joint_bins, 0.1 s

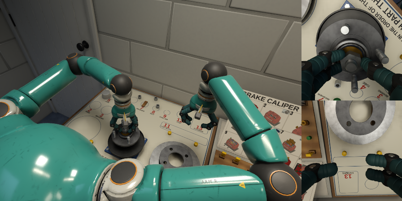R joints 108 99 -55 114 113 -105 -45, 418 -340 210, -1 0 -100, -1 100 0, 37, tips 0 -28 130, 12 26 131, -12 26 131. L joints 123 28 -64 112 -78 98 -122, 324 -72 136, -1 0 -100, -58 81 1, 23, tips 0 21 145, 12 -18 146, -12 -20 146. Torso joints 373. Base. Camera -42 -337 710, 68 29 -67, 43 -90 5

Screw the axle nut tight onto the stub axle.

128 128 128 128 128 128 128 76 128 128 128 128 128 128 128 128 128 129 128 129 128 129 128 128 44 128 131 129 128 126 128 128 125 129 128 128 128 128
